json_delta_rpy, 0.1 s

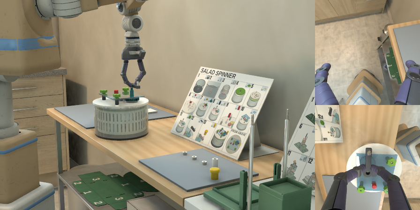R 423 -311 212, -1 0 -100, -78 62 0, 7, tips 0 -11 145, 0 13 145. L 419 272 251, 34 31 -89, 67 -74 0, 126, tips 0 95 133, 0 -94 134. Base. Camera -1197 -1069 500, 91 37 -21, 37 -93 -1

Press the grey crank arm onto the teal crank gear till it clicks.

{"right": {"position": {"x": -0.3, "y": 0.8, "z": -2.9}, "grip": 0.00}}
